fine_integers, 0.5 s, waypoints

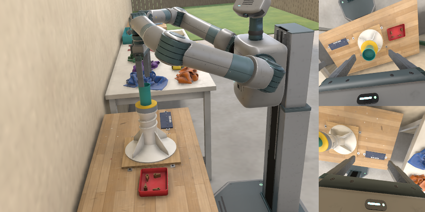R 554 -248 362, 0 0 -100, 3 -100 0, 128. L 571 50 394, 0 1 -100, 17 99 1, 127. Base. Camera 496 1434 869, 1 -91 -41, -100 2 -8
55428,-24802,36250,-31386,-408,25,12764,57057,5027,39389,-2707,-31296,-113,12743,0,0,0

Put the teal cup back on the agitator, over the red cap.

55426,-24654,36294,-31401,-409,22,12764,53494,18180,41107,-2701,-31273,-118,12743,3,-4,-4
